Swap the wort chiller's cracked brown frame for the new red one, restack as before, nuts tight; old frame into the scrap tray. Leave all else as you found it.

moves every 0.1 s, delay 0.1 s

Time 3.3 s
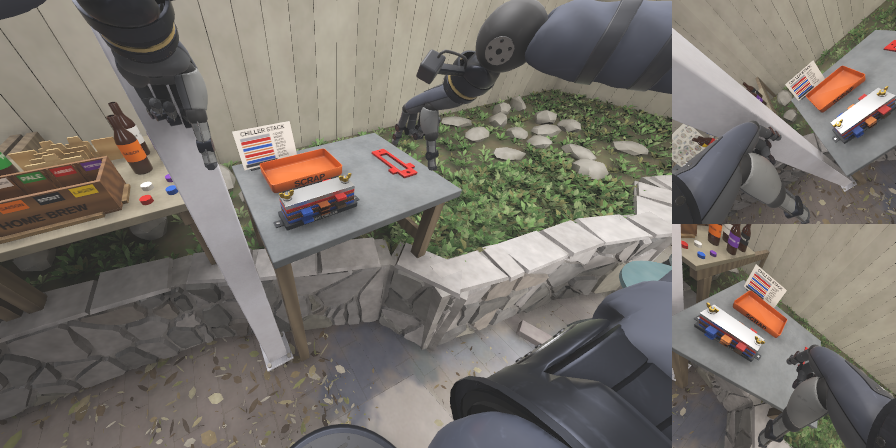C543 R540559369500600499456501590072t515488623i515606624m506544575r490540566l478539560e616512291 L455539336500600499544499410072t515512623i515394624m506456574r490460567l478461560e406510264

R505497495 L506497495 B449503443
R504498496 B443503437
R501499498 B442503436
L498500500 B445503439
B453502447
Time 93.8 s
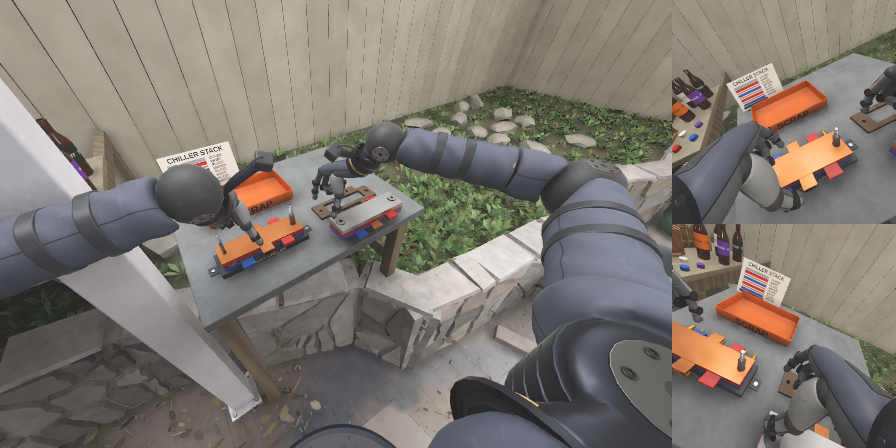C543 R499595375475596484442498582047t516504625i515589626m506544573r490542563l478539558e600555327 L461589348523596518557501418047t515496624i515411625m506457573r490459562l478460556e399550276

R545497515500501499500 L549490517r500500502l501500502e542494527
R545497515l500500501 L549490517r500500502e544493524
R545497515r500499501 L549492517r500500502e546492521
R545497515 L548495517l500500501e547485517
R544497515r500499501 L545502515r500501501e545487513
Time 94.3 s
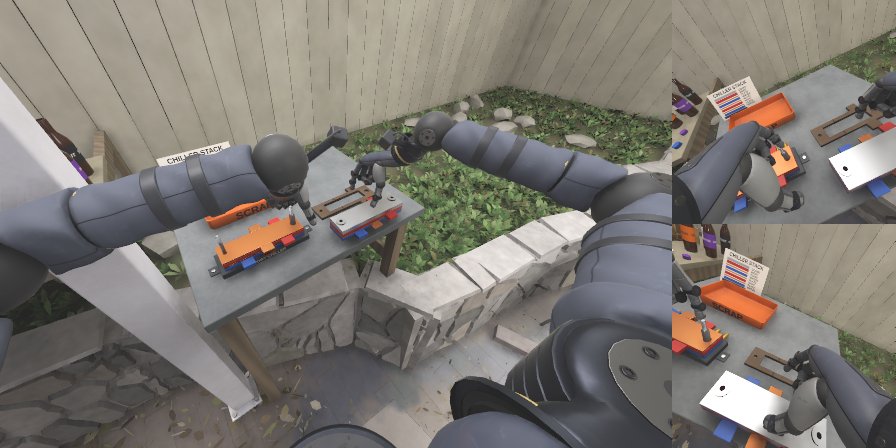C543 R523593383476596485443499582047t515504625i515589626m506544574r490541565l479539559e610554318 L488585358523596517557501418047t515496624i515411625m506457574r490459565l479460559e423545289

R540499514 L536515512r500501501l500501501e535500509
R534502512 L524527508
R522508508 L511528505e512520504
R509511503 L503521502e502518501
R502509500 L500512499
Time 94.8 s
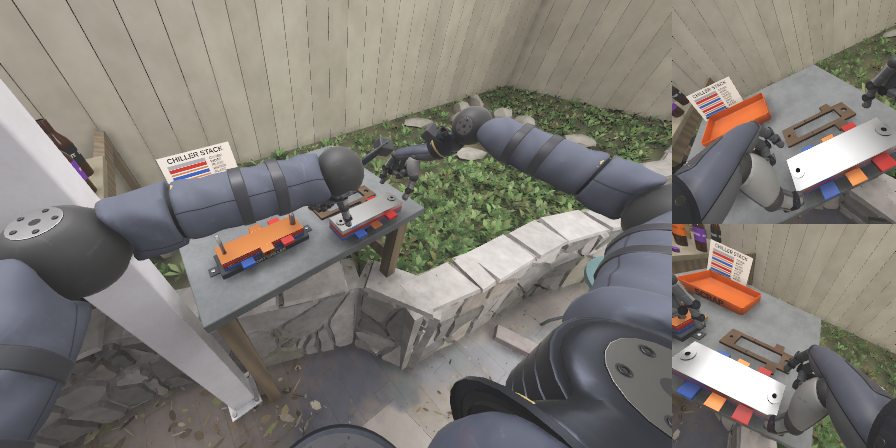C543 R540595389475596484443499582047t515504625i515589626m506544574r490540566l479539559e614554313 L502595363523596518557501418047t515496624i515411625m506457574r490460566l478461560e435550293

hold
hold
L499499500
hold
hold
